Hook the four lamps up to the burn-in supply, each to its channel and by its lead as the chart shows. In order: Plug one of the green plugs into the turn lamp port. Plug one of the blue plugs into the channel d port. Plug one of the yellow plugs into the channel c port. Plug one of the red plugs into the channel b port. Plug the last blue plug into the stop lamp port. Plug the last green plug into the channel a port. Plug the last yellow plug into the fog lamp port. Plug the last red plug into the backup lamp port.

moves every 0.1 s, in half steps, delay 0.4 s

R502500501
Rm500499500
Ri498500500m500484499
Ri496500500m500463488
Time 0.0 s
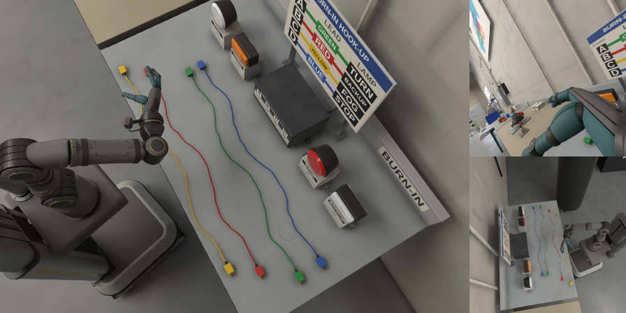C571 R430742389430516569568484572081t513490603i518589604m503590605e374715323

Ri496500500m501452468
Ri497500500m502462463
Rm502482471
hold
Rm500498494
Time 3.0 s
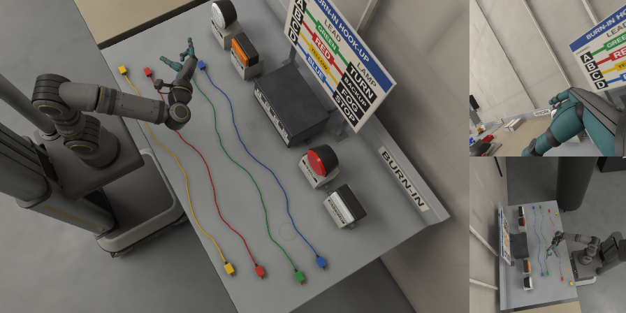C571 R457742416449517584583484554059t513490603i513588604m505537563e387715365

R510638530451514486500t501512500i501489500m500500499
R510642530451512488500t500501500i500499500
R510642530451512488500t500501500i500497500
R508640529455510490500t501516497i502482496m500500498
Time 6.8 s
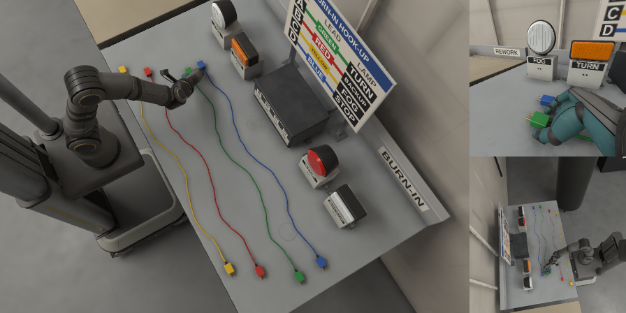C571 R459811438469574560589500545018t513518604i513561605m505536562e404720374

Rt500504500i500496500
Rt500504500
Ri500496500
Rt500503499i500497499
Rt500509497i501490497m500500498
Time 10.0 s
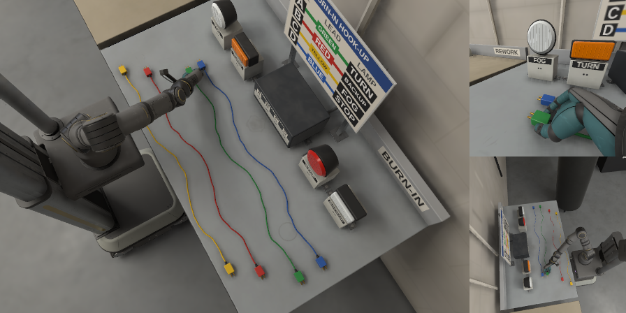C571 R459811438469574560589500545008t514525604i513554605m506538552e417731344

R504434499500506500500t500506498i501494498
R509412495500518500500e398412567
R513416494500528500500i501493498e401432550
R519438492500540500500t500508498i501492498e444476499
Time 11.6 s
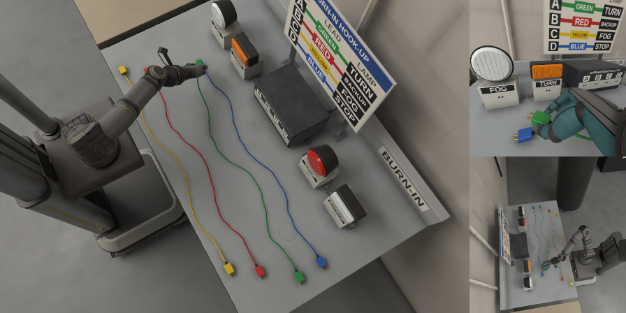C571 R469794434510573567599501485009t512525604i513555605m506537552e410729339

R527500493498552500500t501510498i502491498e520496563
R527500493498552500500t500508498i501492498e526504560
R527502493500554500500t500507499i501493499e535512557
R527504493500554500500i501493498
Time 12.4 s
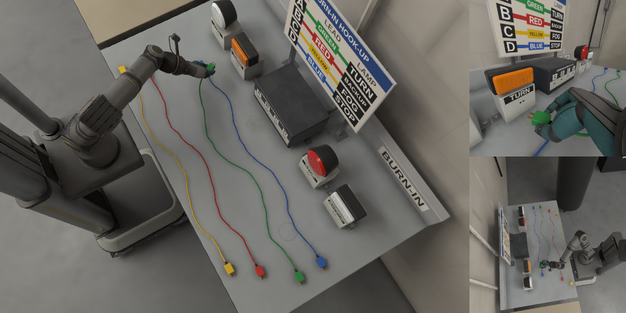C571 R478794431544573551575500434009t513525604i513555605m506537552e415726357

R546542518498518500500
R531530512t501508498i501492498
Rt501509497i501490497
Rt501507498i501493498
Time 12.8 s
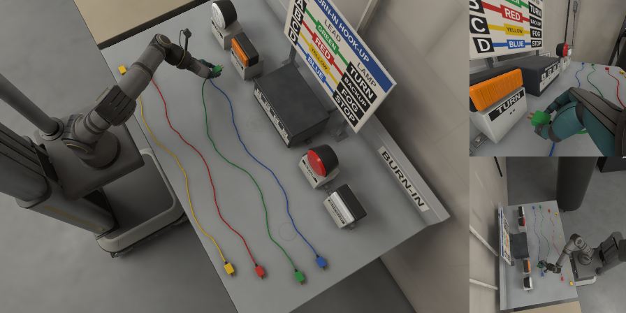C571 R484796431556573538555501417009t512525604i513555605m506537552e422731366

hold
hold
hold
hold
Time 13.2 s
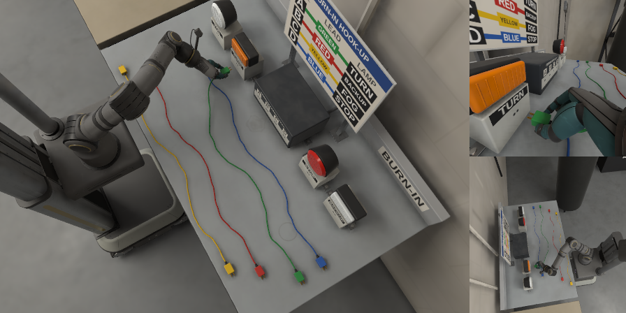C571 R490802433559574533548500412009t512525604i513555605m506537552e428737372

R513498512498502502500
R525496521496502503500
R531498526495502505500
R530498520
R523498513i501492498
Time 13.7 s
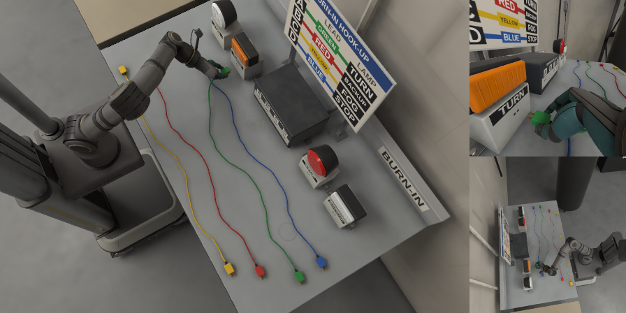C571 R490802433559574533548500412009t513525604i513555605m506537552e428737372

R519498511i501493498
hold
hold
Ri501492498
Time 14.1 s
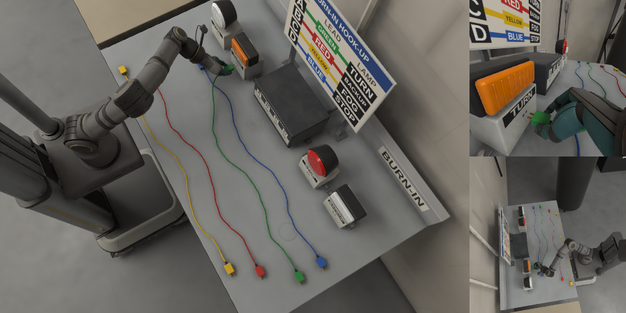C571 R493802436558575531547499412009t513525604i513555605m506537552e430740375

Rt502509498i501490497
Rt503511497i502488496
Rt503513497i503487496
Rt503517495i503482494m500500501
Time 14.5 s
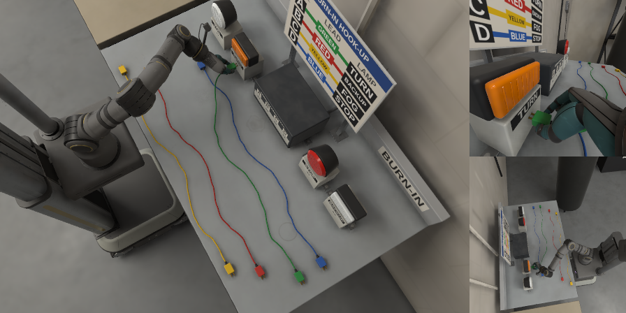C571 R496802438558576530547499412009t512525604i513555605m506537552e431741376

R504500503t504527489i505473488
R505500505t504530486i505470485
R509500509500502498500t505530486
R511500511500504498500t505530486i506470485
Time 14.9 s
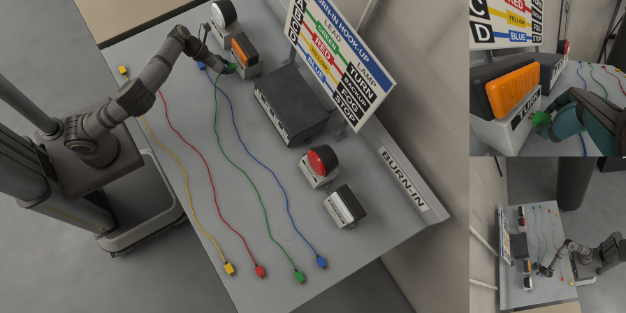C571 R496802438558576530547499412008t512525604i513554605m506537552e431741376

R512500514m500500499
R514500516500504500500
R516500518500504500500
R518502518500504500500
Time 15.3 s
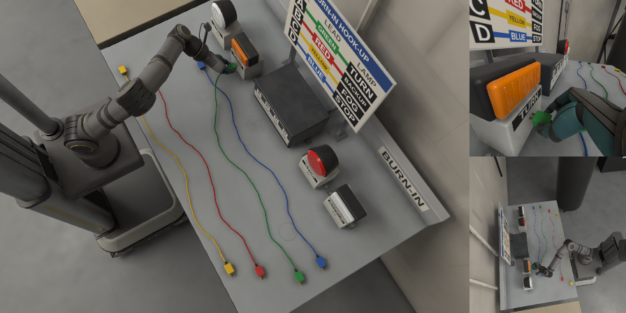C571 R496802438558576530547499412007t512526604i513554605m506537553e431741377

R518502518502504500500
R516504518502504500500
hold
R511502511500498498500
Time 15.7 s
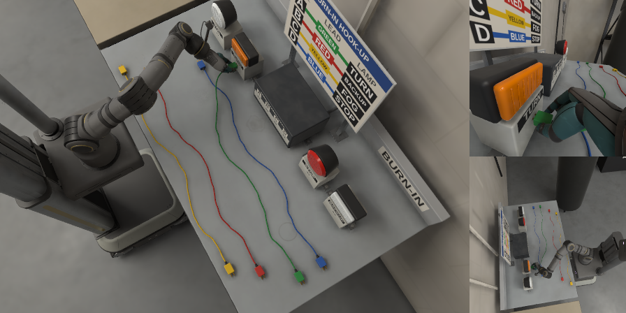C571 R497802439559576528544499410006t510528603i512555605m506537552e432743379

R509502507500492498500
R506502503500490498500
R502502500500490500500
R499500496502490500500
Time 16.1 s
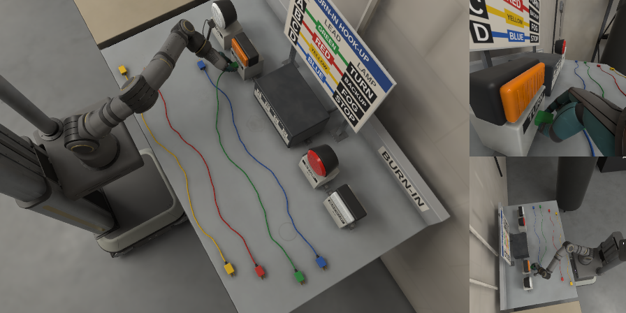C571 R498802440559576526541499409005t509529603i512557605m506537552e432744381

R497500496
R497500496t505528487
R497500496
Rt503526488i505471487
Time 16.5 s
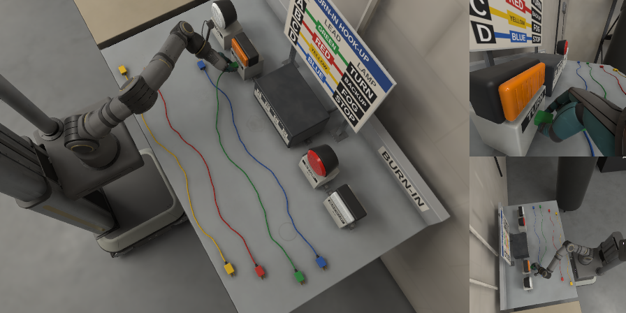C571 R498802440559576528545499411006t510529603i512556605m506537552e432743380

Rt502519492i504478492m500501500
Ri503479492
Rt502522491i503476490
Rt502525489i504473488
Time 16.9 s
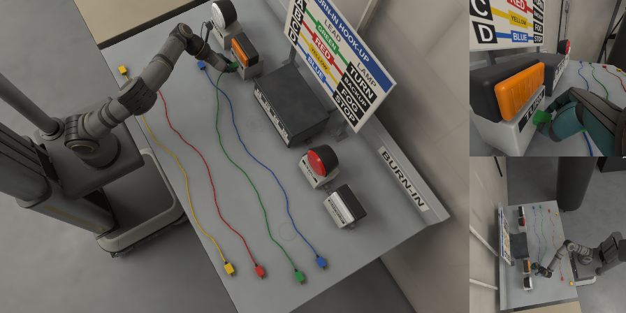C571 R498802439558575530547499412006t512528604i513556605m506537552e432742378

Rt501521492i504478492
Rt501507498i502492498
R500498498t500499500i500501500
R502498500t500499500i500502500
Rt500498500i500502500
Rt500498500i500502500
Rt500493500i500505500m500499501
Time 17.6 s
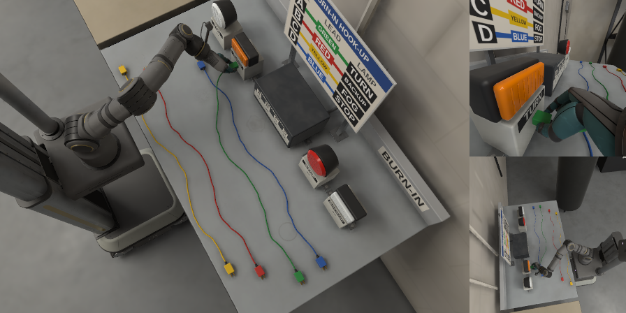C571 R498802439558575531547499412008t512526604i513556605m506538552e431742378

Rt500490500i500508500m500499505
Ri500505500m500498506
Rm500499507
Rm500500505
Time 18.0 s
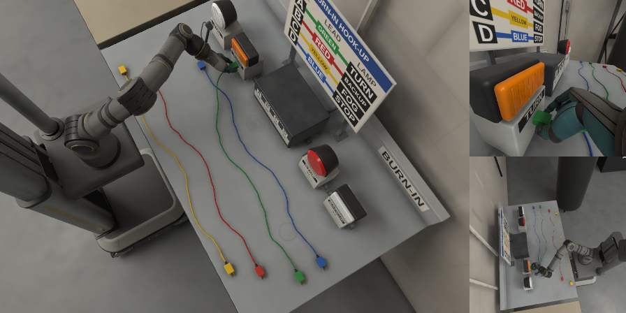C571 R498802439558576531547499412011t512524604i513559605m506538552e431742378

R498498498m500500504
R485482490t501499501e496490487
R468466480
R453448472500494500500
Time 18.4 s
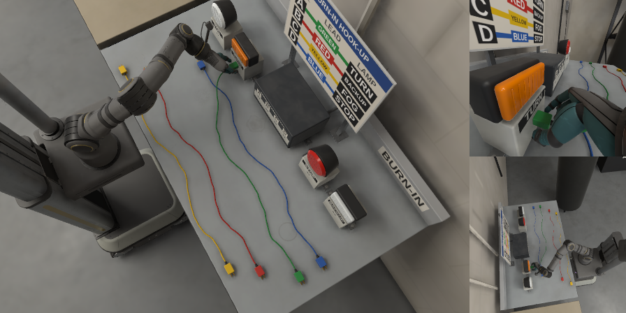C571 R498802439558576531547499412023t512515604i513565605m506536558e431742378

R446442467500486500500
R450450469500472500500
R459464474500462500500
R472478482500454500500
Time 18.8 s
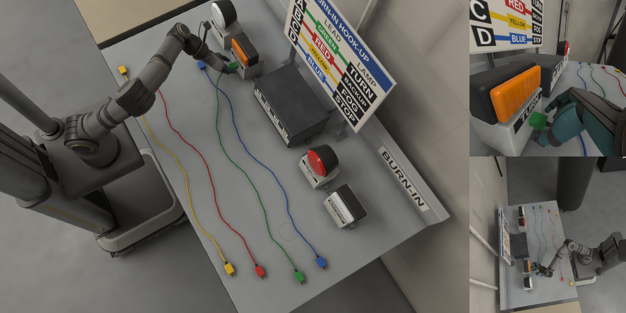C571 R495799438558575531547499412024t513514605i513565605m506536562e431740376

R481488489500452498500e456468438
R487494492500450498500
R489498492502450500500
R489498492502450500500
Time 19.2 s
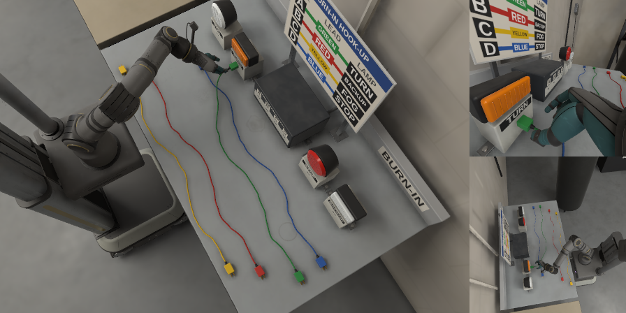C571 R488792434555575537557499418024t513514605i513565605m506536562e423731367

R489500492502450500500
R489500494502448500500
R489502494502448500500
R491502495502448500500
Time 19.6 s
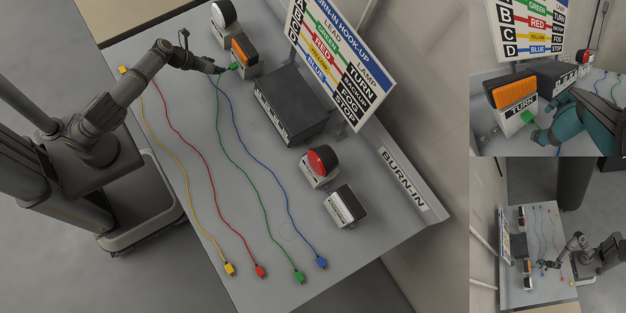C571 R485791433542575552578499438024t513514605i513565605m506536562e416727358

R491502495502450500500e496518441
R491502495502450500500
R491502495504450501500
R491504495504450501500
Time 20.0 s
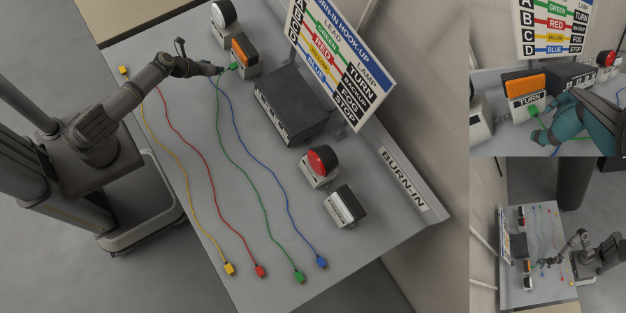C571 R482791432526574562592500461024t513514605i513565605m506536562e412726350

R491504495504450501500
R493504495502450500500
R494504497502450498500
R494506497504450499500
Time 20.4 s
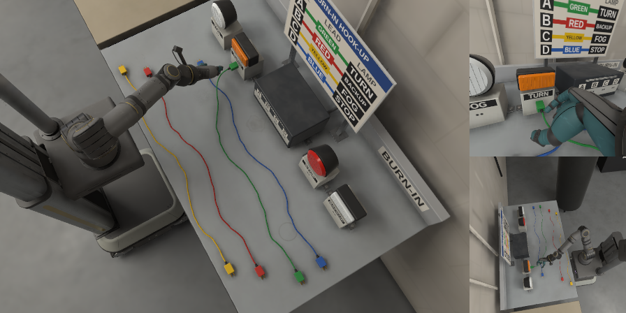C571 R480791432509574567599500487024t513514605i513565605m506536562e411728341

R492508499504448501500
R488516502502448500500
R483526510502448500500
R477538521502458500500
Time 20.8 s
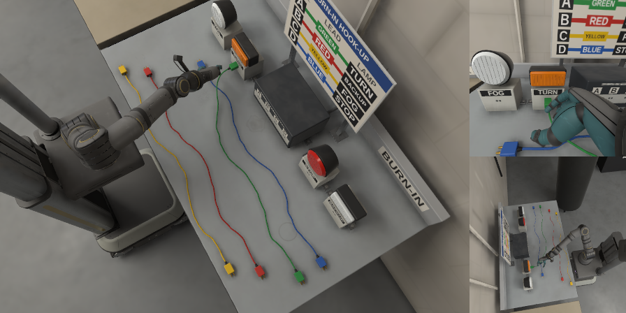C571 R478792431491573568599500513024t513514605i513565605m506536562e413733335

R478546527502470500500
R483538524
hold
hold
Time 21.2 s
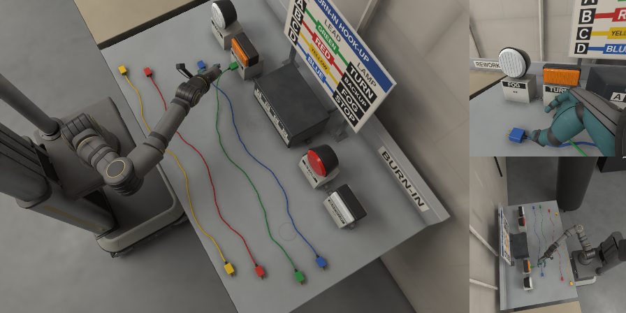C571 R476794432473572564592500539024t513514605i513565605m506536562e423755323

hold
hold
hold
R496512514t500502500i500498500
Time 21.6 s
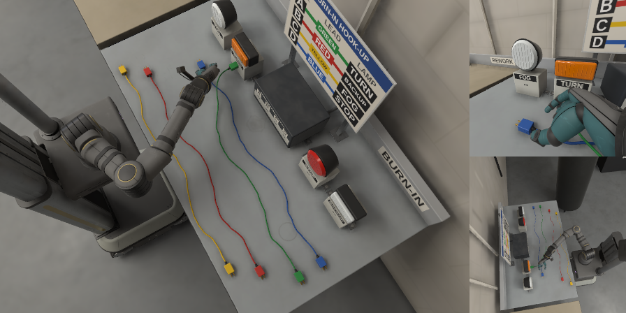C571 R473800435467571562588500548024t513514605i513565605m506536562e428764324

R494526528498498500500t500508499i500492499m500500499
R489538539t500503500i500498500m500500501
R489540541t501509498i501492498m500500499
R487540537t500498500i500502500m500500501
R488536533
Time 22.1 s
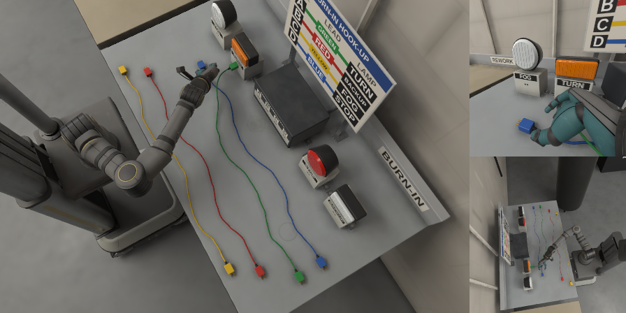C571 R473801436467571562588500548023t513515605i513564605m506536562e428764324

R488532527
R489528521e509482523
R492520513e506486517
Re503490510
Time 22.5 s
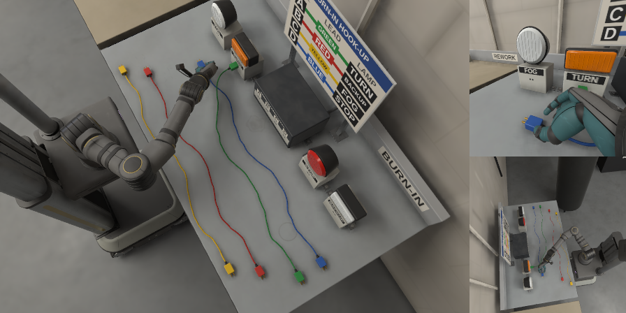C571 R471807442466572561587500548015t513520604i513559605m506536562e431763329

hold
Rt500503500i500498500
Rt500505500i500496500
hold
